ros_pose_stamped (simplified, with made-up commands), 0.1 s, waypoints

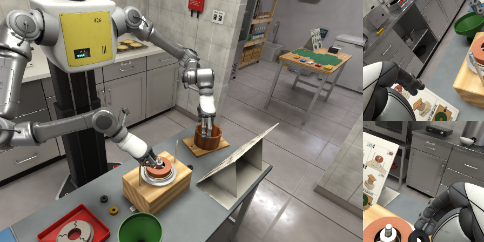R 598 -65 236, -4 37 -93, 99 17 2, 26, tips 15 29 134, 26 69 135, 6 72 135, -11 46 60. L 618 238 264, 0 0 -100, -82 57 0, 104, tips 9 10 133, 26 -113 135, 7 -113 135, -11 -43 72. Base. Camera 1096 -489 865, -53 64 -56, 72 68 10
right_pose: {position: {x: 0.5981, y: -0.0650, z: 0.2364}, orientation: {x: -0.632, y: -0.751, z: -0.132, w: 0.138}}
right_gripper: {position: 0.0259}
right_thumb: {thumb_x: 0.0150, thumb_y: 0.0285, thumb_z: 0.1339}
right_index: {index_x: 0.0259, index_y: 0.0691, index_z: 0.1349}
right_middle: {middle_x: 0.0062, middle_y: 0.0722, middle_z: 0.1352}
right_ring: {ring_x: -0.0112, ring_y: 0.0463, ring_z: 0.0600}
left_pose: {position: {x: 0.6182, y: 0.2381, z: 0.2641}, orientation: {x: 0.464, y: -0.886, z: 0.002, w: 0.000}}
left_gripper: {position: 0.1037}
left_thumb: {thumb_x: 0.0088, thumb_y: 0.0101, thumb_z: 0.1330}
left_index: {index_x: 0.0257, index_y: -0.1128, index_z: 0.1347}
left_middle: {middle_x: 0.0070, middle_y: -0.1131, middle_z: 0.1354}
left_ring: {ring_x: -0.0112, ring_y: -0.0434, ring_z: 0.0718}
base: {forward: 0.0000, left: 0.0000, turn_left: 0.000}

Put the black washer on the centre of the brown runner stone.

right_pose: {position: {x: 0.5991, y: -0.0360, z: 0.2451}, orientation: {x: -0.571, y: -0.819, z: -0.048, w: 0.039}}
right_gripper: {position: 0.0000}
right_thumb: {thumb_x: 0.0150, thumb_y: 0.0485, thumb_z: 0.1289}
right_index: {index_x: 0.0246, index_y: 0.0604, index_z: 0.1319}
right_middle: {middle_x: 0.0062, middle_y: 0.0610, middle_z: 0.1311}
right_ring: {ring_x: -0.0111, ring_y: 0.0454, ring_z: 0.0606}
left_pose: {position: {x: 0.6184, y: 0.2386, z: 0.2635}, orientation: {x: 0.463, y: -0.886, z: 0.003, w: -0.002}}
left_thumb: {thumb_x: 0.0083, thumb_y: 0.0108, thumb_z: 0.1330}
left_index: {index_x: 0.0255, index_y: -0.1132, index_z: 0.1348}
left_middle: {middle_x: 0.0070, middle_y: -0.1130, middle_z: 0.1354}
left_ring: {ring_x: -0.0112, ring_y: -0.0434, ring_z: 0.0717}
base: {forward: -0.0005, left: 0.0004, turn_left: 0.000}
